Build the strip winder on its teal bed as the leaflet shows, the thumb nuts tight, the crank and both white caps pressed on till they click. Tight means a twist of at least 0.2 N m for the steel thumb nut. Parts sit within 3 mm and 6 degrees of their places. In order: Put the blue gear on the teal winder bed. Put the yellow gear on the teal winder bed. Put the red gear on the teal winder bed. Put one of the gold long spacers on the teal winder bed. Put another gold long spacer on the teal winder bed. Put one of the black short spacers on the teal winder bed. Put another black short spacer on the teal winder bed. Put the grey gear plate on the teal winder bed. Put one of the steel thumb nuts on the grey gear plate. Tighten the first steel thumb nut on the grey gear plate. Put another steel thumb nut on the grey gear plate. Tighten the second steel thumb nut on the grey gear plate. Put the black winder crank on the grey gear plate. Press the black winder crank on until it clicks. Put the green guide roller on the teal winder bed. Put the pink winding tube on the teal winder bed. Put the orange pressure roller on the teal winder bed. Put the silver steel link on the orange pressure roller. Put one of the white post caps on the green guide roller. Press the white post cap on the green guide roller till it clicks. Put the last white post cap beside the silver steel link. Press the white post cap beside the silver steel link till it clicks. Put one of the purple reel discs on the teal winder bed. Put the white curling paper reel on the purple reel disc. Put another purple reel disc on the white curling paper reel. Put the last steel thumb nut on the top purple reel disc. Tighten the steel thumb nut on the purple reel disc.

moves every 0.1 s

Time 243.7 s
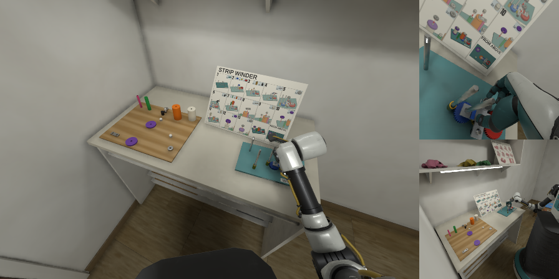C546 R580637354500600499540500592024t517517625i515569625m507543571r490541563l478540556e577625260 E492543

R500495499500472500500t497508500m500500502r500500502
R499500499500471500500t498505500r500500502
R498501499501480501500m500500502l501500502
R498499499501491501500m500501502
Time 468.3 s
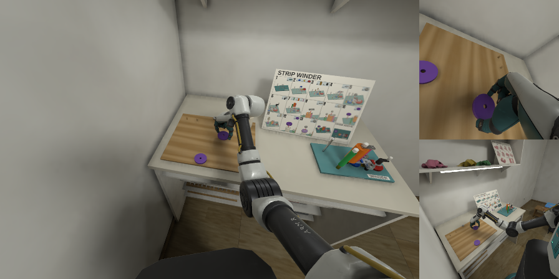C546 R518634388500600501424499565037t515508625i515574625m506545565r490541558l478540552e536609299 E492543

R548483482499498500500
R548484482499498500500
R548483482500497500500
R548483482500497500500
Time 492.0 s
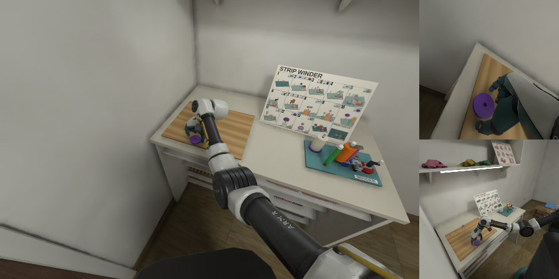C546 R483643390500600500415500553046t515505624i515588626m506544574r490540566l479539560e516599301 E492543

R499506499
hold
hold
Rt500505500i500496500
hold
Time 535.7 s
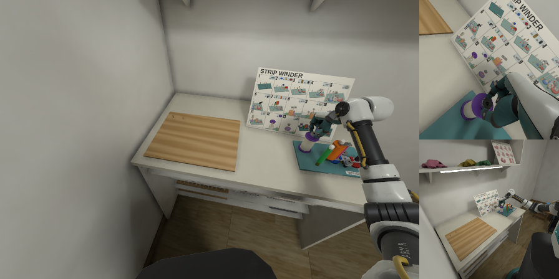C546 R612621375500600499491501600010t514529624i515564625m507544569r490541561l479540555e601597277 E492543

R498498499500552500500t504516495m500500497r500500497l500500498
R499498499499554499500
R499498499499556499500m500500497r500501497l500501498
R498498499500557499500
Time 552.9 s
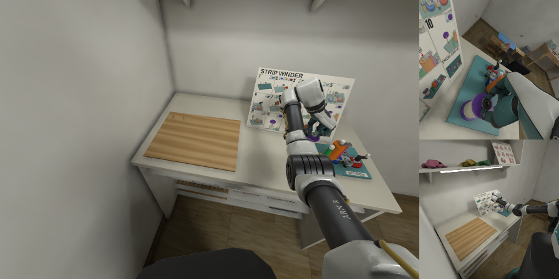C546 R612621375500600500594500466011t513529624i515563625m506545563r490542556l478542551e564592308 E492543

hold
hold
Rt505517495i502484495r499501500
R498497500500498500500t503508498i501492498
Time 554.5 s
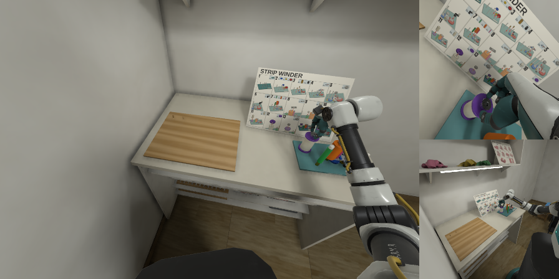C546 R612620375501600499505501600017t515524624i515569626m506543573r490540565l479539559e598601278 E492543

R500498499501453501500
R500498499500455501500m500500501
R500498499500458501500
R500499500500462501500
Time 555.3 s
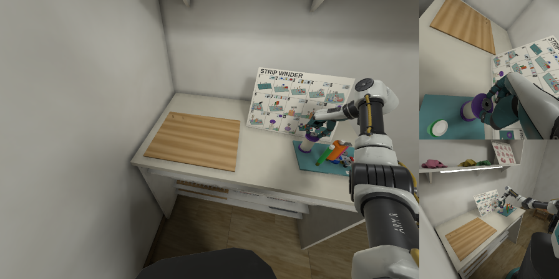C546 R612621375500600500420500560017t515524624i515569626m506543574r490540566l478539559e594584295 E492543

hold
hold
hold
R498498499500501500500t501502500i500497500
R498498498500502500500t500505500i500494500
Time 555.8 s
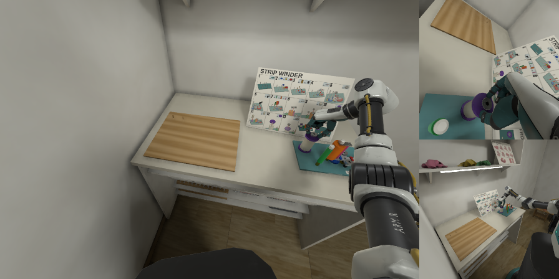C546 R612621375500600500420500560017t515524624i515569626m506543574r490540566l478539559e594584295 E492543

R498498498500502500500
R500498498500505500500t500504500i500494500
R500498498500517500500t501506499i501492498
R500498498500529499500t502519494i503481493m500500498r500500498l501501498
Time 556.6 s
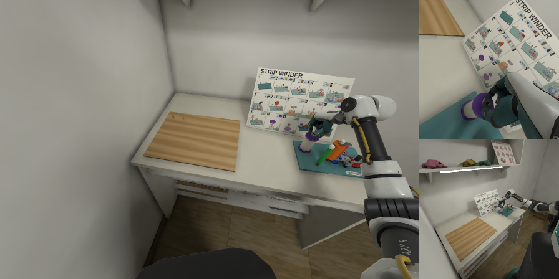C546 R612621375500600499475501597009t514530624i516564625m507543571r490540562l479539556e601595278 E492543

R499498499500549500500t506531487m500500497l500500498
R499498499500551500500i505467484m500500497r500500497l501501498
R499498499500554499500
R499498499500556499500m500500497r500501497l500501498
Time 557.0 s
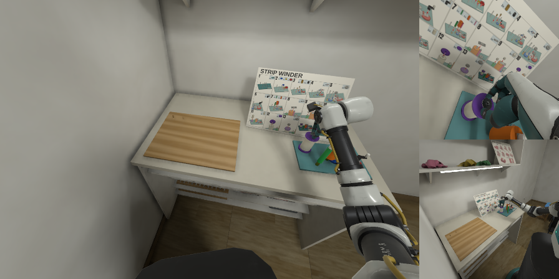C546 R612621376499600500546500589009t515530624i516563625m507543567r490540559l479540554e592605280 E492543

R499498498499557499500
R499498498499557499500
R498498499499556499500m500501498r500501499l500501498
R498498499499554500500
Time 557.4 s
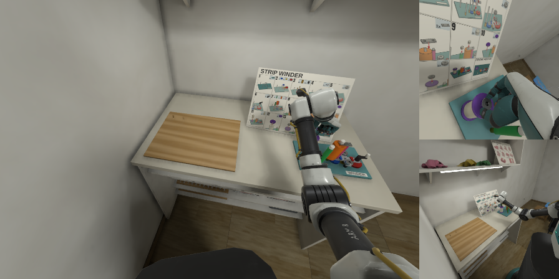C546 R612621375499600501596500528009t516529624i515563625m507544564r490541557l478541552e572605295 E492543

R498498499499549500500
R498498499499543500500t503532486m500501499r499501499
R498498498499532499500
R498498498499515500500
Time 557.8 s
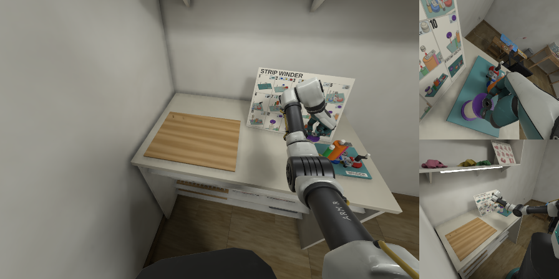C546 R612621375500600501595500468010t515530624i515563625m507545563r490542556l478542551e563592308 E492543

R498497498499504500500
hold
hold
Rt504530488i506469486
R499498498500498500500t502515496i503484495
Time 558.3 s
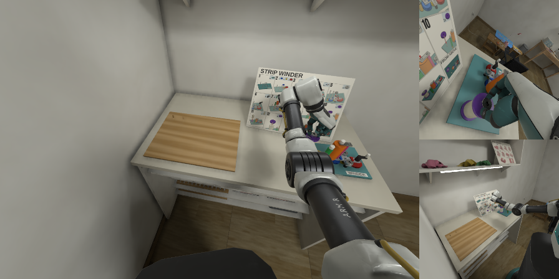C546 R612621375500600500593500464010t515530624i515563625m507545563r490542556l478542551e563590309 E492543

R499497498501494500500t500499500i500501500
R499496499501480501500t500498500i500502500
R499495499500467501500t499496500i499504500
R499494498500458500500t499496500i500503500
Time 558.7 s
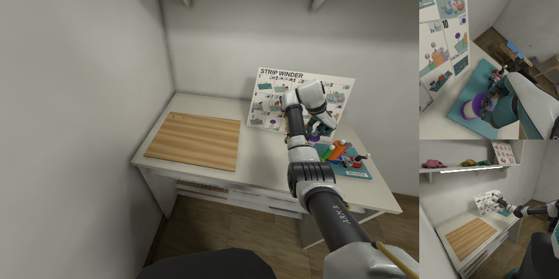C546 R612621375499600500600501490014t516527624i515567626m507545563r490542556l478542551e566598304 E492543

R500495499500451500500
R500497499500444500500m500499502r500499502l500499501
R500498499501442500500m500499506r500499504l500498504
R499498498501442500500m500498507l501497504
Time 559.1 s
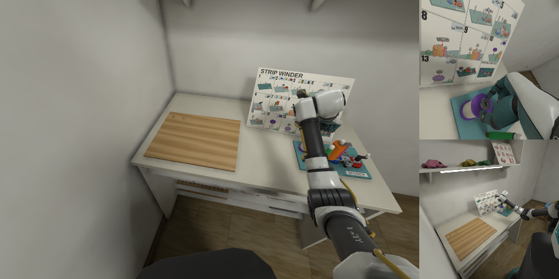C546 R612620375500600499585500553018t515524624i515569626m507545564r490542557l478541551e580607289 E492543

R498498499500441501500m500499507r500499506l501499505
R498498499500443501500m500498504
R499497499501447501500m500500502r500499505l500500503
R500497499501451502500m499500502r500500502
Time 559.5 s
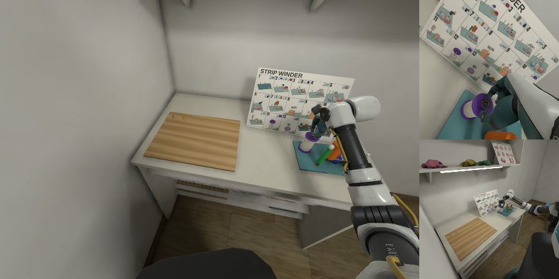C546 R611620375501600499509501600017t515524624i515569626m507542572r490540564l479539557e599600277 E492543

R500497499501454502500r500500502l500500502
R500497500501455501500
R500498499500457501500m500501501
R499499499500465501500m500501501
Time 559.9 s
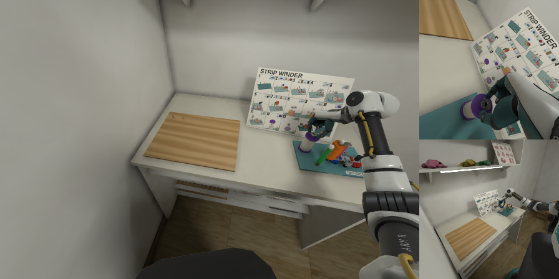C546 R612620375501600499448501585017t515524624i515569626m506543573r490540566l478539559e600592284 E492543

R499500499500472501500
R499500498500476500500
R499500498501476499500
R498500498501479500500
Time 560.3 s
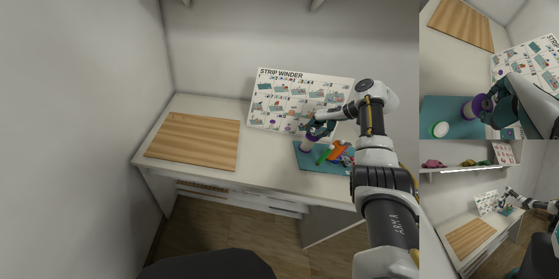C546 R612621375500600500419500559017t515524624i515569626m506543574r490540566l478539559e593584296 E492543

R498498498500488500500
hold
hold
hold
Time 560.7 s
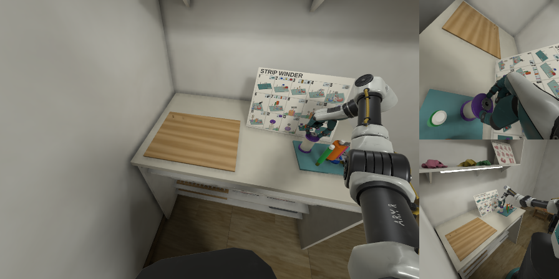C546 R612621376500600500413500550017t515524624i515569626m506543574r490540566l478539559e591579300 E492543

hold
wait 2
R498498497
hold
hold
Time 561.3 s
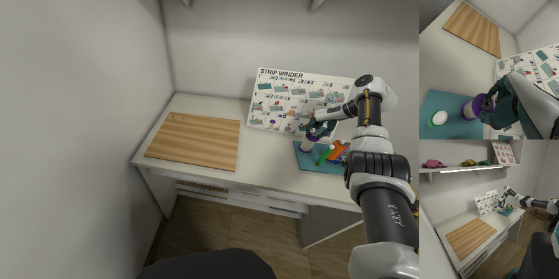C546 R612621375500600500414500550017t515524624i515569626m506543574r490540566l478539559e591579300 E492543

hold
Rt500505500i500494500
hold
Ri500493499
Rt500501500
Rt501516495i503481494m500500499r500500498l501500499
Rt503530488i506469486m500500497r500500497l501500497
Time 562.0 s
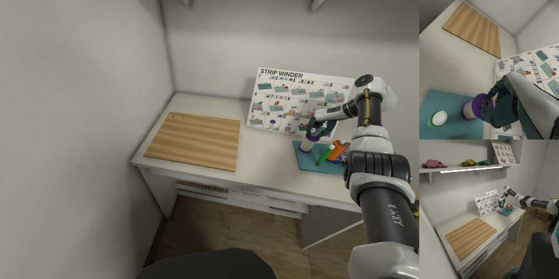C546 R612621375500600500414500550012t515527625i515565626m506543574r490540566l478539559e591579300 E492543

R499498498500503500500t504537483i507462481
R500498498500511499500t503533486i506466484m500500497r500500497
R500498498500520499500t503536484i507464482m500500497r500500497l501500498
R500498498500525500500t504536483i507463481m500500497l501501498
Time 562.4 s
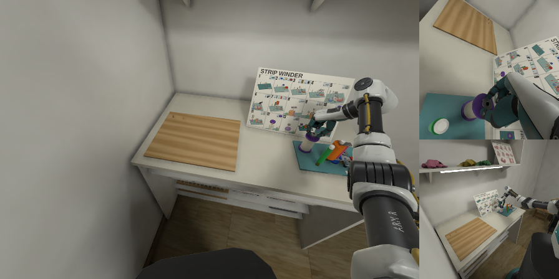C546 R612621375501600499422501562009t515530624i516563625m506543570r490540562l479539556e594585295 E492543

R500498498500531500500m500500497r500500497l500501498
R500498499501536500500m500500497l500500498
R500498499501539500500m500500497r500501497l500500498
R501498499500540500500
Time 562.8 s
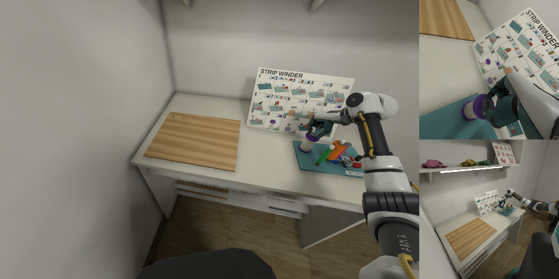C546 R611621375500600500459500591009t514530624i516563625m506544566r490540559l479540553e601594281 E492543

R501498499500541499500m500501497r500501498l500501498
R500498499500540499500
R501498498500540499500
R500498498500540500500t508533485i506466483m500501499r500501499l500501499
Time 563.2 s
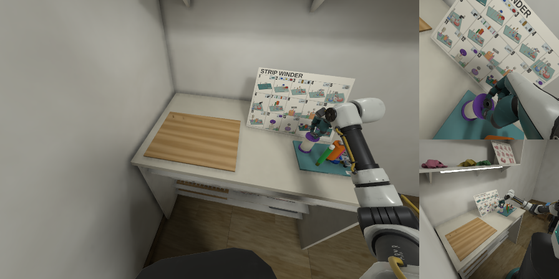C546 R612621375500600500515501599009t511530623i516563625m506545563r490541557l478541551e598601277 E492543

R500498498500540499500t510531487i506468485
R500498498500540499500t512534484i506465482r500501499
R500498498499540499500t513535484i506463481r499501499
R500498498499536499500t514535483i506464481
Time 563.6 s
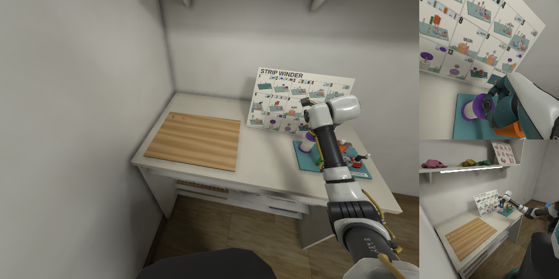C546 R612621375499600500566500575009t508531623i517563625m506545562r490542556l478542551e586607284 E492543

R499498497499523499500
R499497496499510499500t518536483
hold
hold
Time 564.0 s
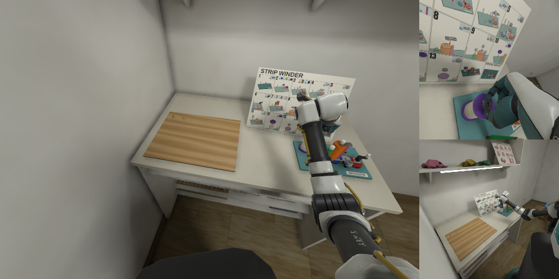C546 R612621375500600500580500560008t507531623i518563625m506545562r489543556l478542551e580608287 E492543

Rt519536483
R499498497500503500500
R499498498500515500500
R499498498499528500500t516536482
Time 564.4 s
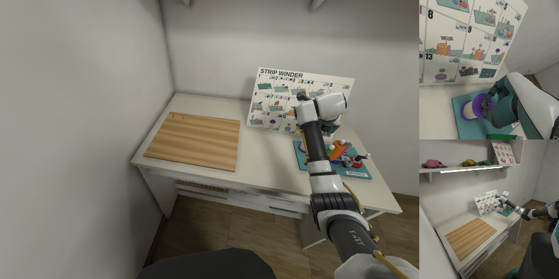C546 R612621375500600500585500553009t511530624i517563625m506545562r489543556l478542551e577608289 E492543

R498498498499535500500
R498498498500534500500
R498498498500522500500t518537482i506465482
hold
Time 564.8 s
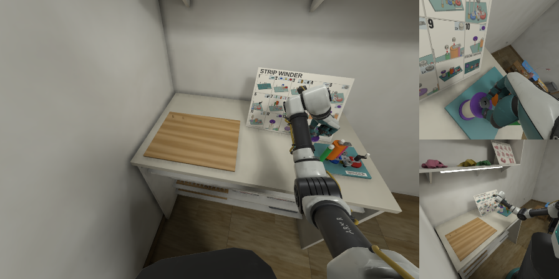C546 R612622374500600499599500513007t514532623i515561625m506545562r489543556l478542551e569604298 E492543

Rt514535482i507469484
hold
Rt509526489i505476490
Rt503509497i501491497
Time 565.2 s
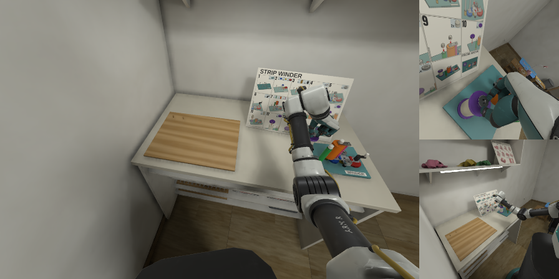C546 R612622374500600499599500511006t516533623i515561625m506545562r489543556l478542551e569603300 E492543

Rt500499500i500501500
Rt501497500i500502500
Rt502496500i500503500
Rt503494500i500504499m500499505r500500503l500498504
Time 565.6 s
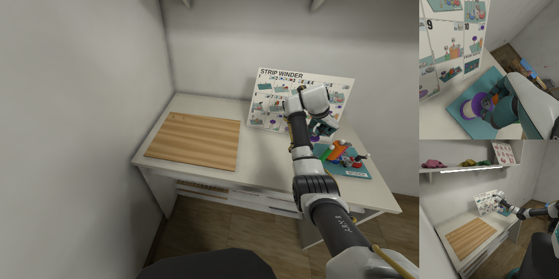C546 R612621375500600500599500512013t515528624i515566626m506545562r489543556l478542551e569603299 E492543

Rt501494501i500504500m500499504r500499503l500499503
R499497498500500500500t499497501i500505500m500499507r500498507l501498506
R500497497500499500500i500502500m500500503r500499503
R500498498500495500500i500499500m500498505l500500503
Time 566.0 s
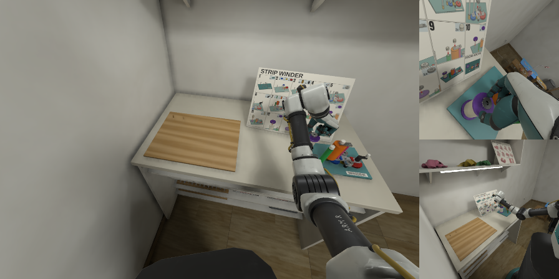C546 R612621375500600500599500512020t515523624i515571625m506544569r490541562l478539556e569603299 E492543

R500498499500491500500m500499504r500500502l500500502
hold
Rl501499502
Rm500501502r500500502l501500501
Rl501500501
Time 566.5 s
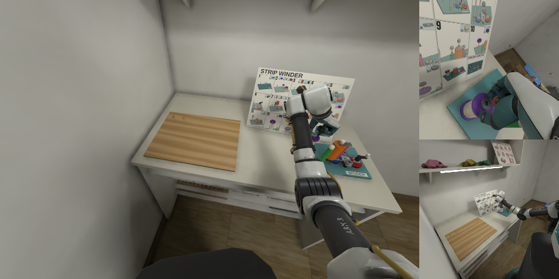C546 R612621375500600500598500520018t515524624i515570625m506543573r490541564l479539559e570604297 E492543

Rr500500502
hold
hold
R500498500
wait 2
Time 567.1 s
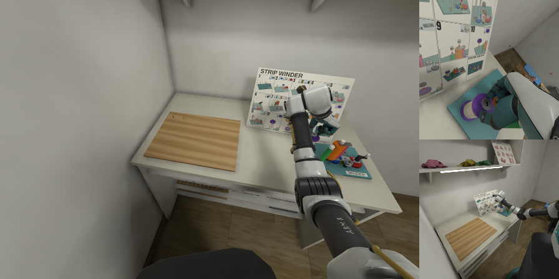C546 R612621375500600500598500520018t515524624i515570625m506543574r490541566l479539559e570604298 E492543

hold
Rt500505500i500495500
hold
Rt500505500i500495500
Rt500500499i500495500
Rt501507498i501493498
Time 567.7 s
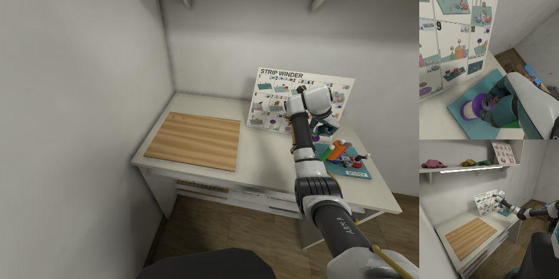C546 R612621375500600500598500520012t515527624i515565626m506543574r490541566l479539559e570604298 E492543

Rt502522493i503480493m500500498r500500498l500500498
Rt504535486i506468485m500500497r500500497
Rt504538483i507466482m500500497l501500497
R499498499500506500500i507465482m500500497r500500497
R499498499500518500500t504537483m500500497r500500497l501501498
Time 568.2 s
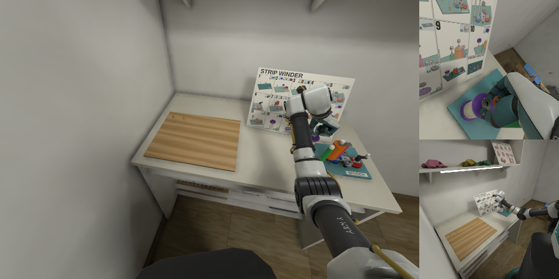C546 R612621375500600500599500517009t515530624i515563625m507544571r490541563l479539557e569603298 E492543

R499498499500528500500m500500497l500500498
R499499499500532500500m500500497r500500497l500500498
R499498498500532499500t509536484i506467483m500500497l500500498
R499498497500532499500t512534485i505468484m500500497r500501497l500501498
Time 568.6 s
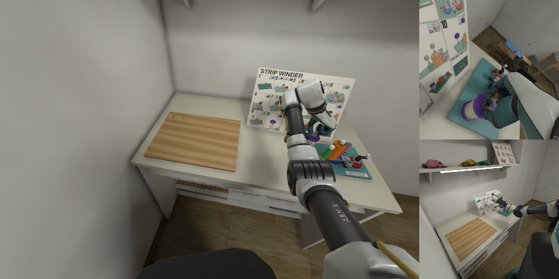C546 R612621376500600500597500475008t507530623i517562625m507544567r490540559l479540554e564593307 E492543

R498498497500525500500i505469485m500500497l500501498
R498498496500513500500t517532487i504471487m500500497r500501498l500501498
Rt520532487m500501498r500501498
Rt521532487i503472487l500501499
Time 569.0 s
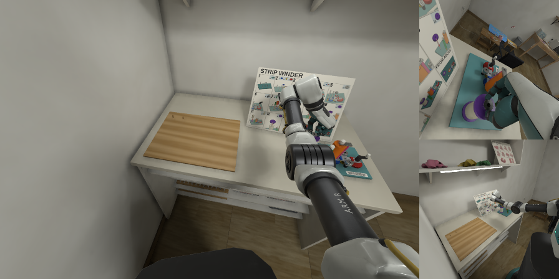C546 R612621376501600501589500454008t504531623i518561625m507544563r490542556l478541551e562585311 E492543

R497498496t522531487i503474488m500501499r500501499
Rt512516496i501486495
Rt499500500i499500500m500499500r500500501l500499500
Rt499498500i499502500
Rt498496500i499503500
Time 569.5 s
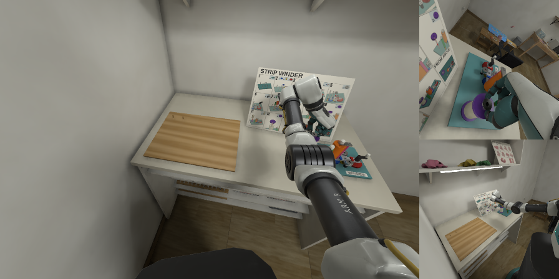C546 R612621375500600500589500454010t505530623i518564625m507544563r490542557l478541551e562586311 E492543

Rt502492500i499505500m500500503r500499502l501500501
Rt506493501i498507500m500500506r500497503l501499503
Rt508496501i498506500m500500508r500499506
Rt507500501i498501500m500499507l501499506
